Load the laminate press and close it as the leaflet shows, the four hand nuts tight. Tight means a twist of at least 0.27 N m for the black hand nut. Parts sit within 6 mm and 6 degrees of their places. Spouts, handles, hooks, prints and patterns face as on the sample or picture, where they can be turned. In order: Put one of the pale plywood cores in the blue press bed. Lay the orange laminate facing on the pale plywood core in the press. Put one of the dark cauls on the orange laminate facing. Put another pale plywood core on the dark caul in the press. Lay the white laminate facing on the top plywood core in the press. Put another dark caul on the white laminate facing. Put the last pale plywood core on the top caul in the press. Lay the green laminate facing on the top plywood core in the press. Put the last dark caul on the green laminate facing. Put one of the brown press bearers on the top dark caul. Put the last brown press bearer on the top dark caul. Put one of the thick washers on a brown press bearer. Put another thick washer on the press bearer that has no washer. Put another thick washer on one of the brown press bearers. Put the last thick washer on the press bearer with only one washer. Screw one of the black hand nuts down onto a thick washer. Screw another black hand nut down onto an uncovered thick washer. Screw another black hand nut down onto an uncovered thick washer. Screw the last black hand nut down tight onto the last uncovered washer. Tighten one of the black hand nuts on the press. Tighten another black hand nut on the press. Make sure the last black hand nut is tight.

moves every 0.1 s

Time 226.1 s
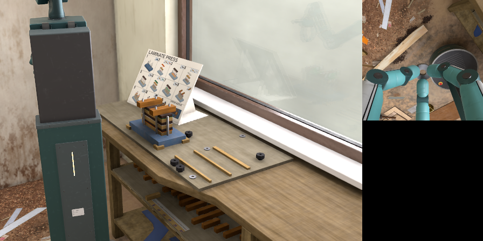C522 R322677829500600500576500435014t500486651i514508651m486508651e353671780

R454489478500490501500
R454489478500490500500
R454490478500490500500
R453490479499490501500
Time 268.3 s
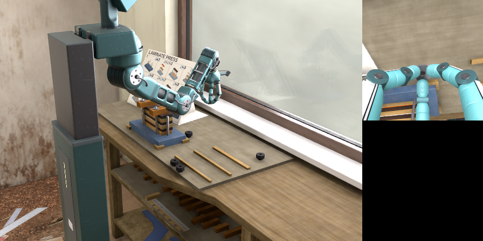C522 R530684779501600501489501401014t500487651i513508652m486508652e496667721

R450486512499489501500
R450487512499489501500
R450489512500489501500
R450490512500489501500
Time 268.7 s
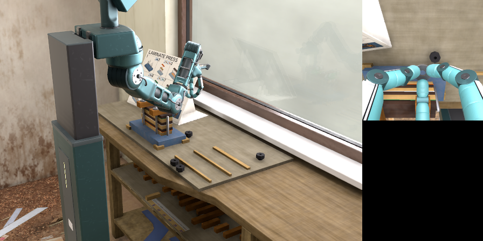C522 R509679784501600500505500400014t500487651i513508652m486508652e487669726

R450491512500489501500
R450492513500489500500
R450493512500489500500
R449495512500489500500
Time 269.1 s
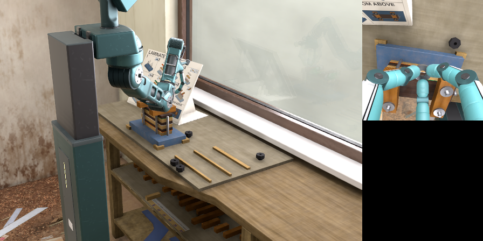C522 R488676789501600501521500402014t500487651i513508652m486508652e477669732

R450497512500489501500
R457501510500490501500
R467503508500492500500
R479506505500495500500
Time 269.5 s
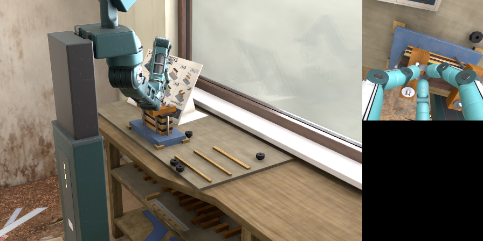C522 R471676793501600500534500406014t500487651i513508652m486508652e467669735

R489506503
R496504501500499501500
hold
hold
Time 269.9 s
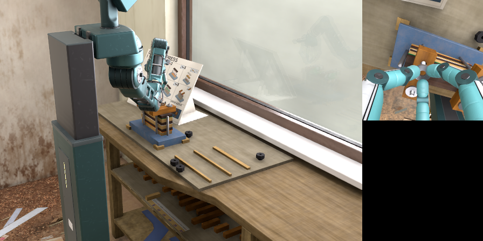C522 R469677794500600500535500406014t500487651i513508652m486508652e465670735

hold
R501502500
R502505500
R502506500
R501506500
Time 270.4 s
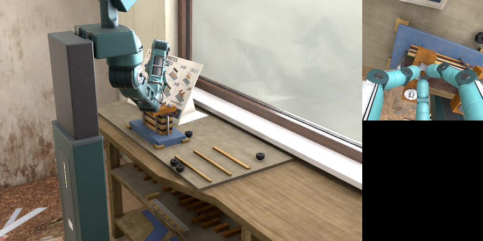C522 R469679794500600500535500406014t500487651i513508652m486508652e465671734

R500505500
R500505500
R500505500
R500506500
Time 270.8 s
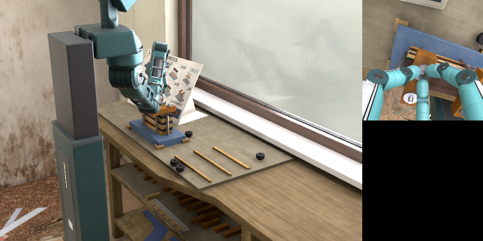C522 R469681794500600500535500406014t500487651i513508652m486508652e465672733

R500506500
R500505500
hold
hold
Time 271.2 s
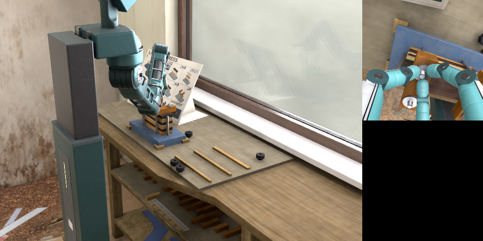C522 R469683794500600500535500406014t500487651i513508652m486508652e465673732

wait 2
Rt500499501i498499499m502499499
Rt500495501i502501500m499501500
Rt500494502i504502501m497502501
hold
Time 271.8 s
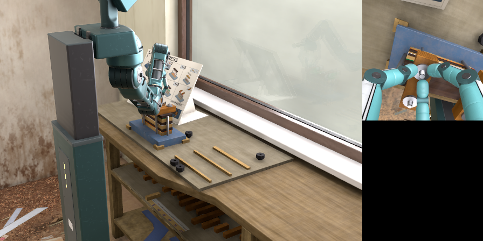C522 R469683794500600500535500406019t500482652i515509652m484509652e465673732

hold
R500499499t500499500
R500494499
R500490500
R500488500
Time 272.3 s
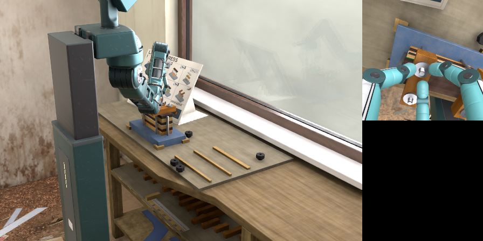C522 R469681794500600501535501406023t500480653i517510653m483510652e465672733

R508491497499502500500t500496500i504502500m496502500
R528496491499508500500t500490500i509505500m492505500
R546502484500512500500t500490500i509505500m491505500
R553505480500514500500
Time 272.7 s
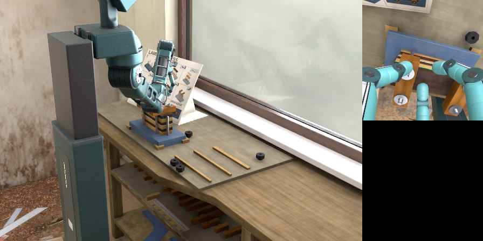C522 R480679790500600500526500403037t500472653i523513653m477513652e471671732

R552505478500514500500t500497500
R550505478500514500500
R549506477500514499500
R549506475500515499500
